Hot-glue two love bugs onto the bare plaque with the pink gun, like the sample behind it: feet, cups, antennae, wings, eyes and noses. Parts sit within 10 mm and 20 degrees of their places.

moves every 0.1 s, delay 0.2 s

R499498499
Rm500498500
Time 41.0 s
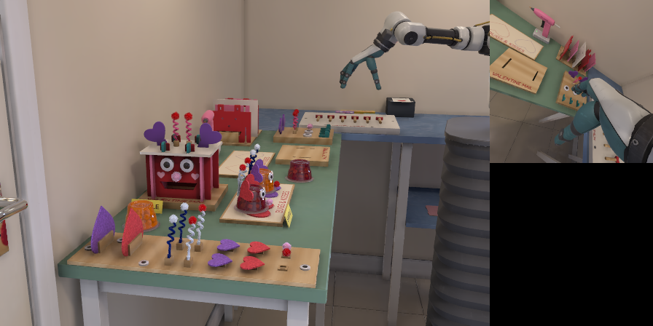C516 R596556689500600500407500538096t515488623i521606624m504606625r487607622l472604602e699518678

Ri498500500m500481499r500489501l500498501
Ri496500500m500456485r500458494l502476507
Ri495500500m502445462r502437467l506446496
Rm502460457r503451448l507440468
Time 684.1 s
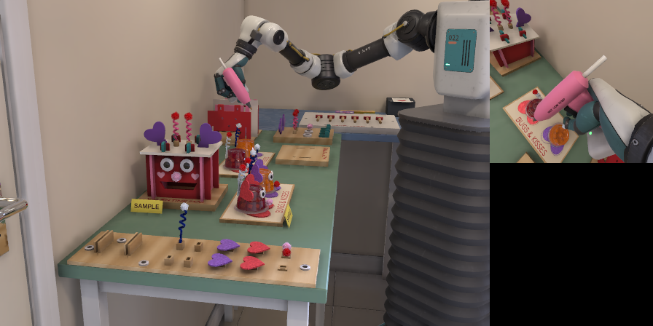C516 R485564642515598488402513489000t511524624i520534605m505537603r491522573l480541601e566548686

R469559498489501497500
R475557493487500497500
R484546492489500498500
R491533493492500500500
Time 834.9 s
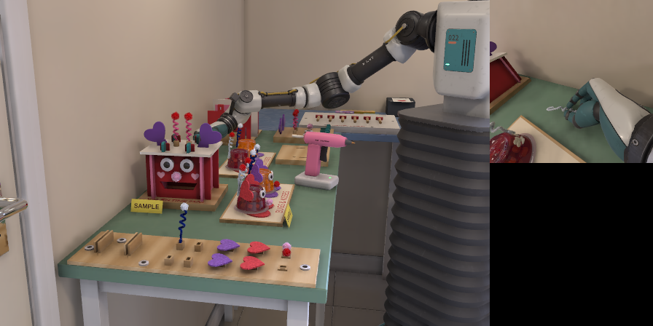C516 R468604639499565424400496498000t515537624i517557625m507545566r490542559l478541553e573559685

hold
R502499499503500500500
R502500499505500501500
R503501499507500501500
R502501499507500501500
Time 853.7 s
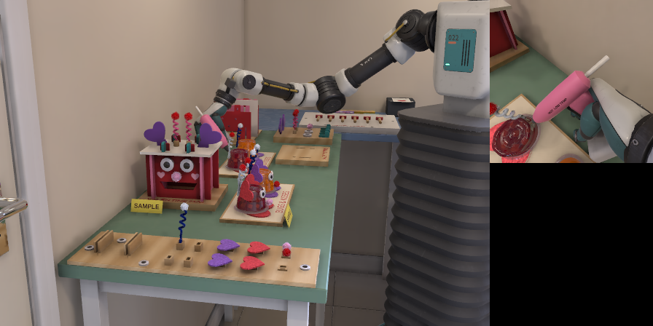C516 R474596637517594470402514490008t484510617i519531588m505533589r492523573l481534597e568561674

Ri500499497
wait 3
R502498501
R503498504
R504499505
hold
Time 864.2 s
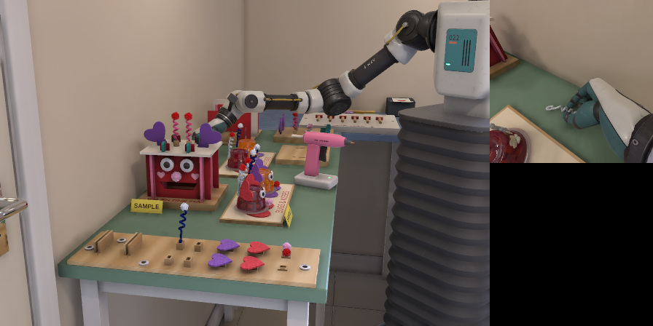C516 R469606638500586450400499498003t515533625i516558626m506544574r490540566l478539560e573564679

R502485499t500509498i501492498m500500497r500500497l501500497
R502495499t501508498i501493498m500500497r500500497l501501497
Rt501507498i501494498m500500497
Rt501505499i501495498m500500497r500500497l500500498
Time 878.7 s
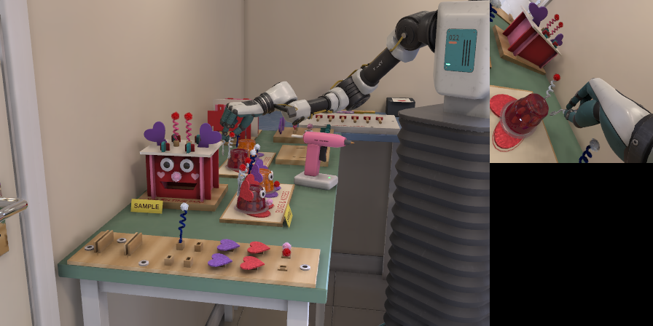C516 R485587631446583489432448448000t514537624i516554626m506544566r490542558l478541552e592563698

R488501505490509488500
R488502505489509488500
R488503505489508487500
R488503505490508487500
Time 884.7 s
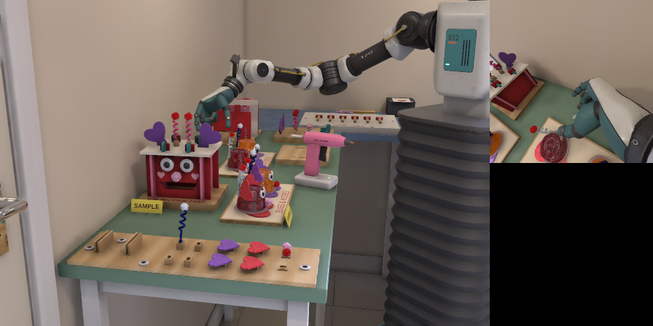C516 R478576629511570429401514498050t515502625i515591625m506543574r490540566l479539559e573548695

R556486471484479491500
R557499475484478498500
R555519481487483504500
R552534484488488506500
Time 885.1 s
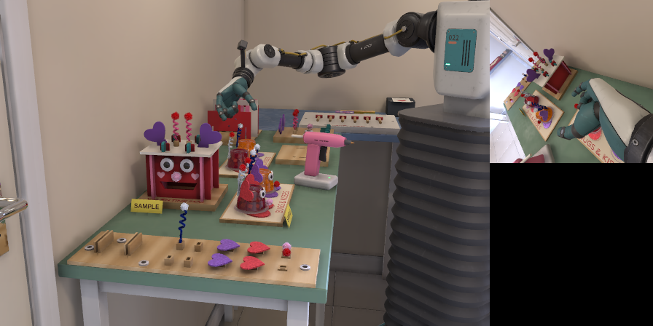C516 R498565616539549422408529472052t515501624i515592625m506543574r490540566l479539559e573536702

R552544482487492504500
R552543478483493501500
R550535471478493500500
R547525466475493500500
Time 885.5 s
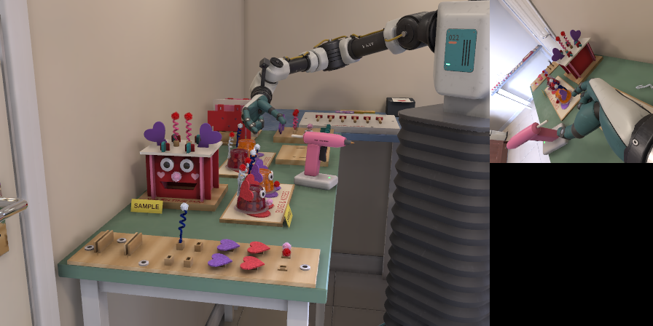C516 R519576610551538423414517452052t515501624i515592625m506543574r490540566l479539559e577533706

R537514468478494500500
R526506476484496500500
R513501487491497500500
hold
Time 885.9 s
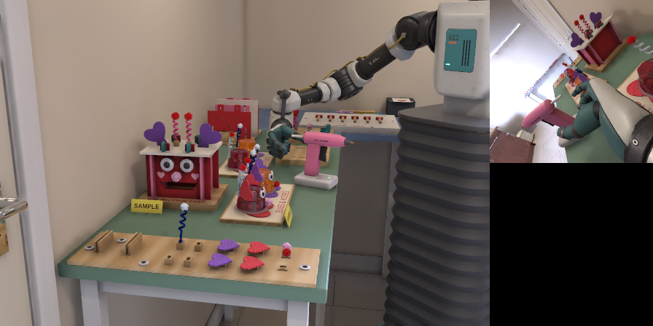C516 R538586597558512420419500441052t515501624i515592625m506543574r490540566l479539559e589561698

hold
R500499499
hold
hold
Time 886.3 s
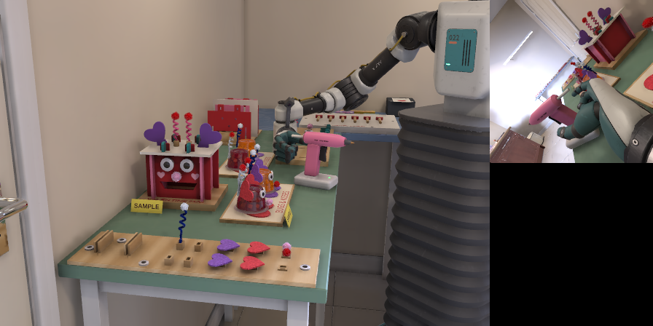C516 R540586595560507420420497440052t515501624i515592625m506543574r490540566l479539559e590563697

Ri500501500m500500501
Rt500497500i502504500m499501511r500499505l500500501
Rt500492500i504508500m498512532r499502525l501498514
Rt500489499i505511499m498540546r496527550l499509538
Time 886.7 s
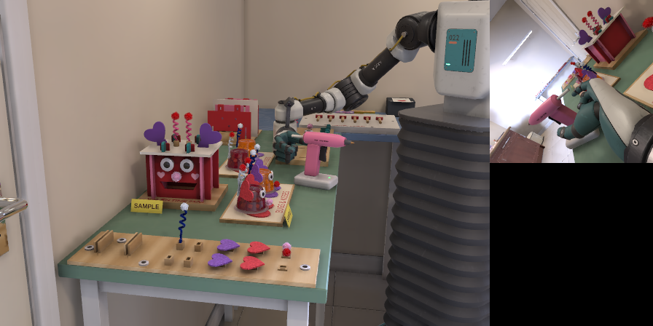C516 R540586595560507420420497440052t515501624i515593625m506543575r490539566l479539559e590563696

Rt500490499i504507500m498559537r496559549l493541546
Ri502505499m500542517r498558528l492564526
Rm500523501r501534506l492553504
Rm500510499r501517498l499524495
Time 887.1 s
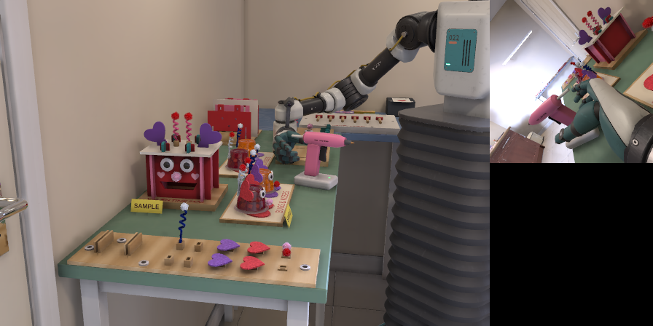C516 R540586595560507420420497440096t515488623i521604625m504596626r486590624l473577609e590563696

Rl501506497
Rm500504500l501503498
Rr500502499
Rl500503499
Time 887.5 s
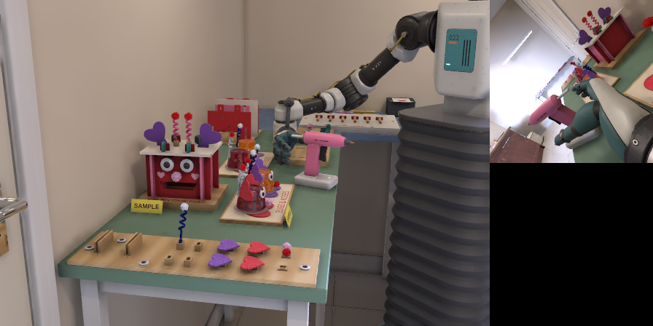C516 R540586595560507420420497440096t515488623i521605624m504605625r487606622l472601604e590563696

hold
hold
hold
R509502489500499500500t500505501i500494501m500495500r500495500l500496502
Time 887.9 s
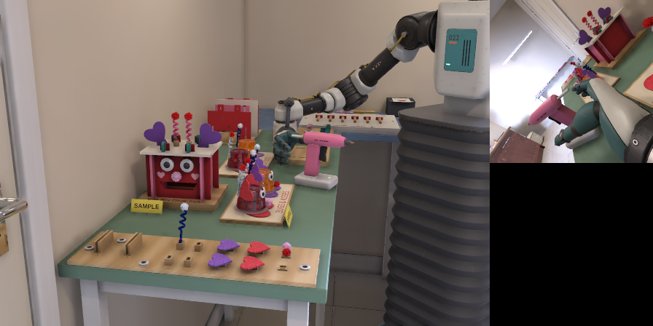C516 R540586595560507420420497440096t515487623i521605624m504606625r487607622l472603603e590563696

R517505478500498500500t500512501i500490501m500488500r500488500l500491504
R524505468t500509501m500488500r500488500l500495502
R524504467500499501500t500506500i500494500m500495500r500495500l500497501
R524503469t500504501i500497501m500499500r500497500
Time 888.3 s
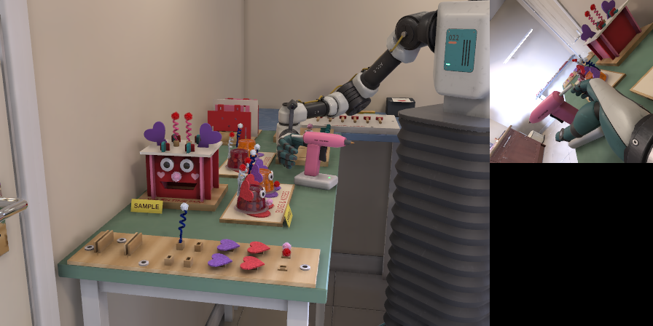C516 R544588589561507421421497438084t515497624i521596625m504596625r487596622l473593608e594569692

R521502474t500514501i500492501m500497500
R516500480t500506500i500496500m500498500
R510499487t501511500i500494500m500497500
R505499493t500494499i501503499m500499500
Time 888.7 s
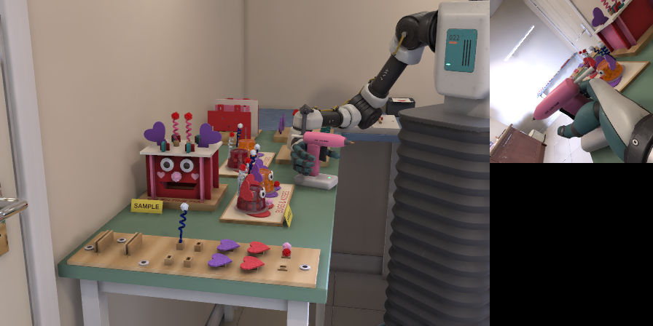C516 R552589580562507422422496438070t515506625i520590626m504593625r487593622l473590609e600576686

Rl499502499
Ri500504500m500501500l499503499
Rl499505498
Rl499505498
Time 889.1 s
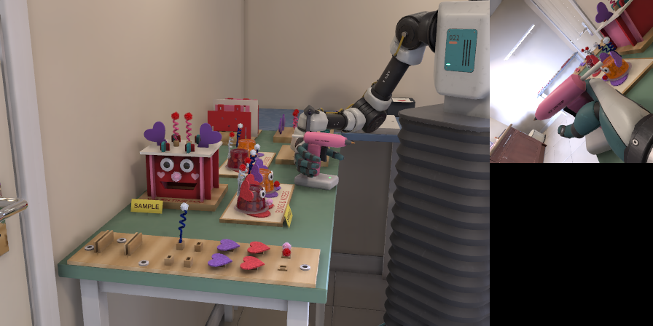C516 R554589577562507422421497438074t515503624i521592625m504592625r487593622l473590609e603579684

Rl499503499
hold
R500500499
hold
hold
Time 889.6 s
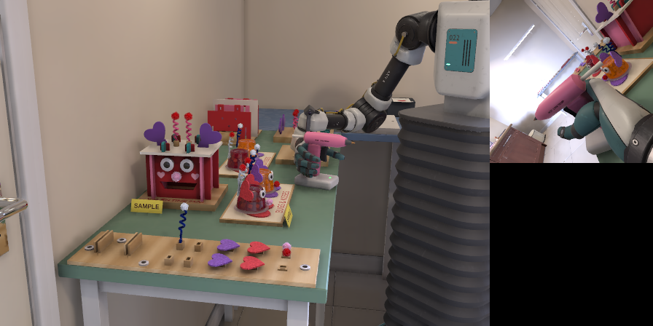C516 R554589577561507421421497438076t515502624i521592626m504593625r487593622l472593608e603579684

hold
Rt501505500i500493500m500493500r500493500l500496501
Ri500482500m500486500r500484500l496494502
Ri503492502m498492503r497489502l497483504
Ri502492502m499492503r498483498l498483503
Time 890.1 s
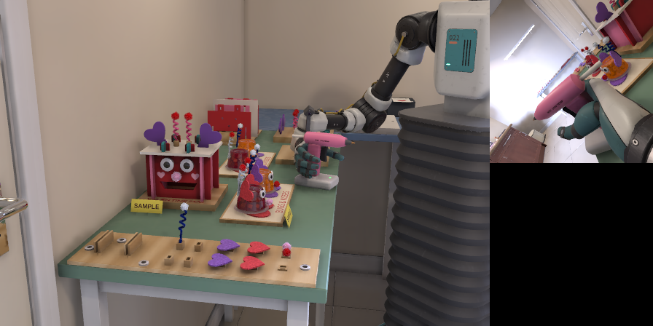C516 R553590577561507421421497438073t515503624i521590626m504591625r487591622l472593608e603579683

Ri501492501m499492502r500483497l500483502
Ri500490501m500489501r502483496l503484500
Ri499490500m501488500r502484494l503485499
Ri499489499m501487499r502485493l504485498
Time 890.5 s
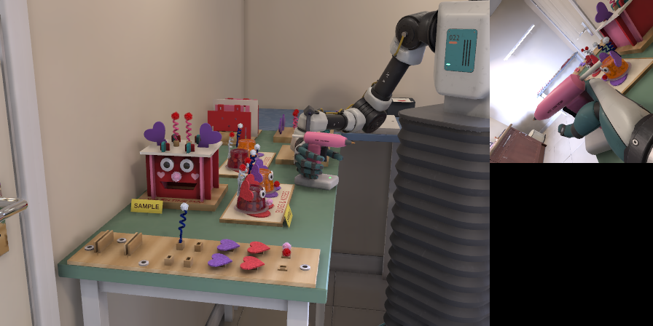C516 R553590577562507421421497438053t516507624i523574628m503576628r486567620l469571612e603579683

Ri499487498m501487497r502486492l505486496
Ri499488498m501488497r502487491l506487495
Rr502487490l507487494
Rm500496499r501488489l506488493
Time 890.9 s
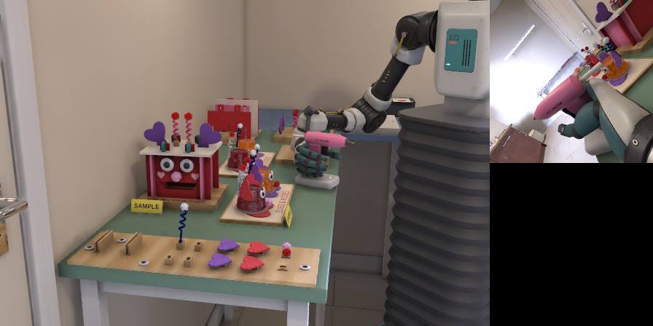C516 R553590577562507422422496438040t516507624i522562627m504562627r488550612l473554610e603579683

Rr501490489l505488492
R501499499t502513500i500495497m500492494r501495492l501499498
Ri500494497m501488492r501492488l502497496
Ri500494497m501489492r501493488l504493493
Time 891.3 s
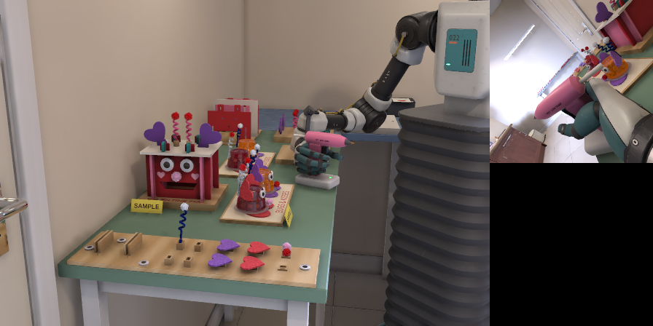C516 R553590577562507422422496438033t516507624i521554626m504554625r490534599l480537601e603579683

Rt501507500i499494496m500493493r501493487l504493493
Rt500504500m500496494r501496490l505494492
Rt499501501i500496496m500497494r500498491l505495492
Rt498501501i500496496m500497494r500498490l505496492
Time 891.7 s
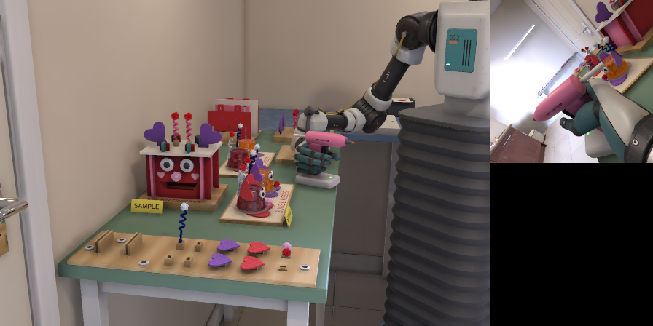C516 R553590577561507421421496438009t518520624i521547621m505541615r492526585l481532596e603579683

Rt498501501i500496496m500498494r500498489l504497493
Rt498499501i499496496m500498495r500501493l504498495
Rt497496501i500497496m501499496r499502495l504499496
hold
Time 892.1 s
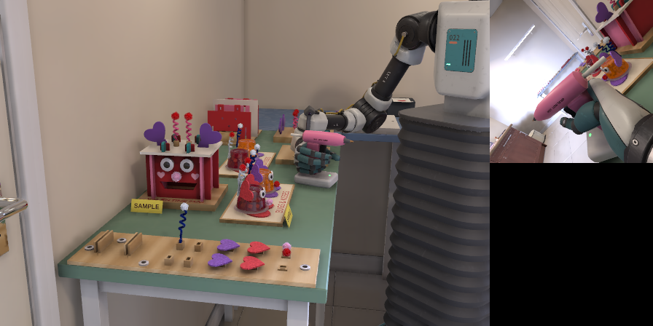C516 R553590577561507421421496438004t516520625i520540615m505537606r492524575l483526587e603579683

hold
R501486498501499499500
R499473498501499500500
R492465503504499504500t501505498i500497496l504499497
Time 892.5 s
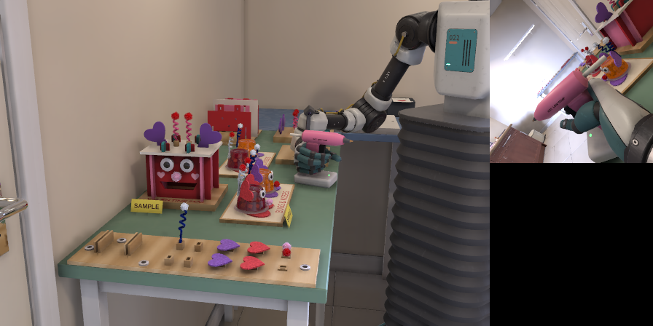C516 R553590577561507421421496438007t514516626i520538612m506537603r492525575l483526586e603579683

R483465510509500509500t502504497l505499496
R471460518515501515500t502502496i500498495l505499495
R463452522519501520500t501500498i499498496l505499495
R458447522521501521500i499498495l505499495
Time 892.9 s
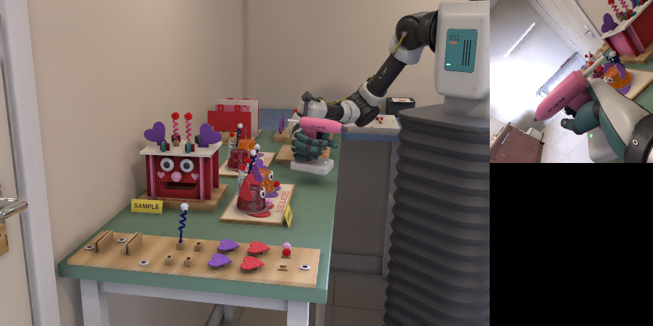C516 R550580579562514423422496437001t515520625i520535609m506537603r492525575l483526586e596573689

R457448521521500520500t499500502
R458462526524500517500
R458478533528500515500
R458495541530503513500
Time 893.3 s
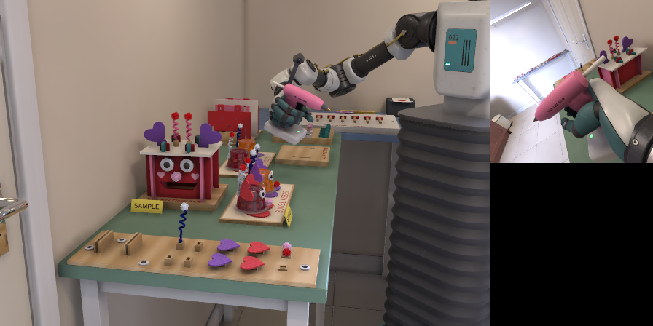C516 R535563588553548430423493437000t515519623i519533603m506537603r492525575l483526584e579549700

R457504546529505512500
R455507548526508512500
R452507547521510512500t492502499
R451506545516512511500t489503498
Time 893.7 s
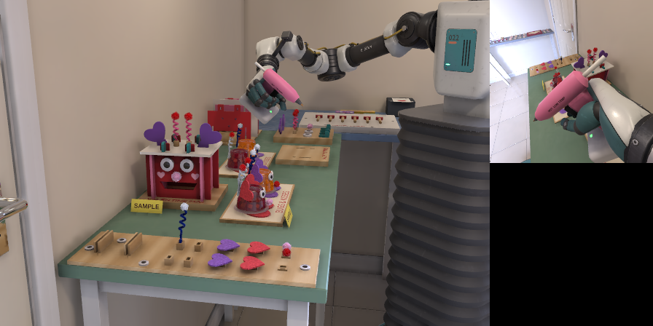C516 R518560603540578452422502438000t515519625i519533603m506537603r492525575l483526584e572539700

R449508544513514509500t491503498
R448512543509516506500t499501499
R449518540506517504500t504501500
R452529537504517501500t505500501
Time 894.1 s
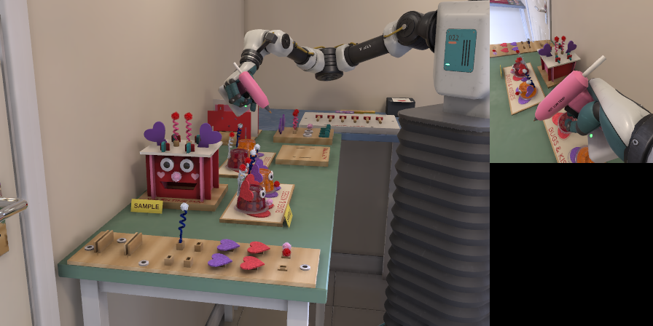C516 R495564624520593468412503453000t505522623i519533603m506537603r492525575l483526584e570541696

R456539532503517498500
R464551522501515494500
R474555511500513492500
R486549501500509492500
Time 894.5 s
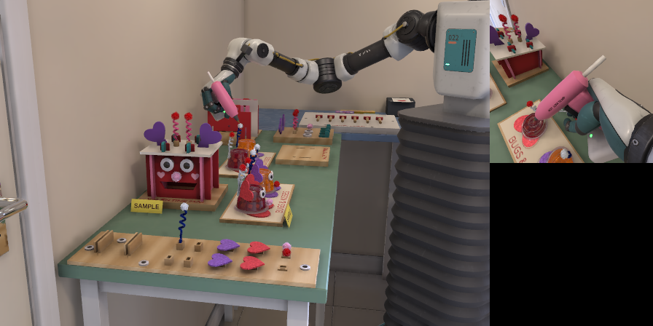C516 R476575638513594468403505474000t510521624i519533603m506537603r492525575l483526584e567551684

R494536497501505494500
R500519496501502497500
hold
hold
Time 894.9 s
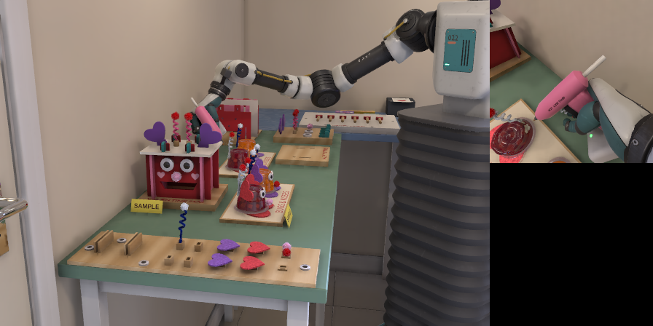C516 R470591639519592466402514484000t510521624i519533603m506537603r492525575l483526584e564556674

hold
hold
R501498499
Ri500499495m500498493
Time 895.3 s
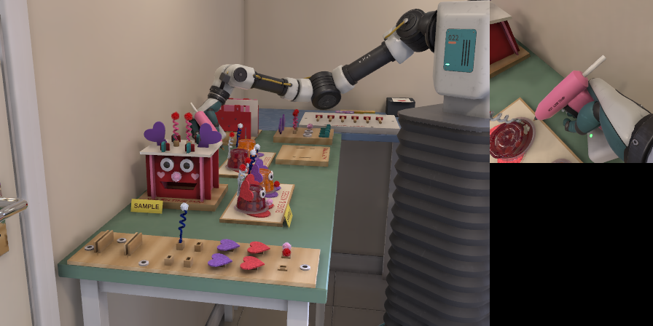C516 R470593639519592466402515485000t510521624i519533603m506537603r492525575l483526584e564557673

hold
Ri500499495
Ri500499495
Ri500498494m499499498
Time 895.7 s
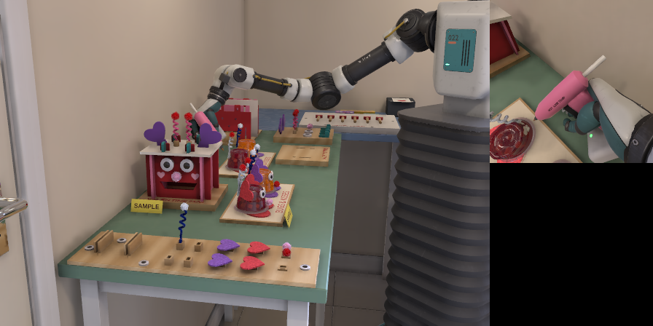C516 R470594639519592466402515485000t510521624i519532598m506535598r492525575l483526584e564557672

Ri500498493m499498497
hold
hold
hold
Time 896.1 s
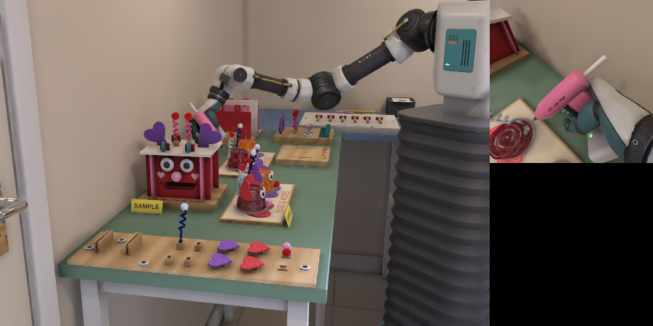C516 R470594639519592466402515485000t510521624i519532594m505534595r492525574l483526584e564557672

hold
hold
hold
R503496500
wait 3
R506501495500500502500
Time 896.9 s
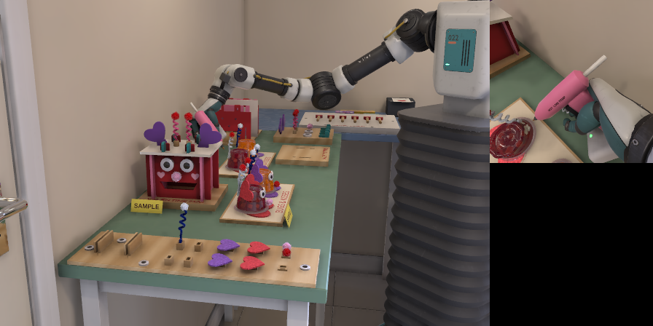C516 R471593639519592466402515485000t510521624i519532594m505534595r492525574l483526584e564557673

R510504491500499503500
R512504490
R509501494
hold
R503498499
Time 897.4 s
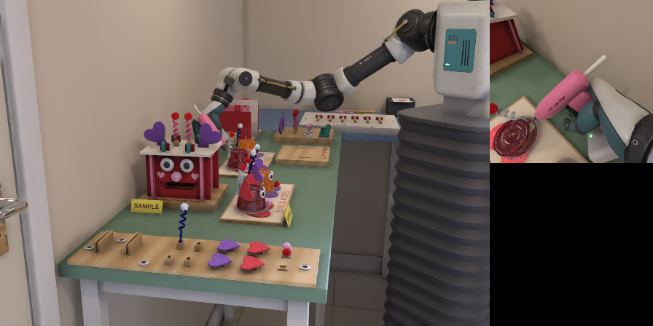C516 R473595636517593466402513484000t510521624i519532594m505534595r492525574l483526584e567560675

hold
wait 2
Ri499498493m501495489
hold
hold
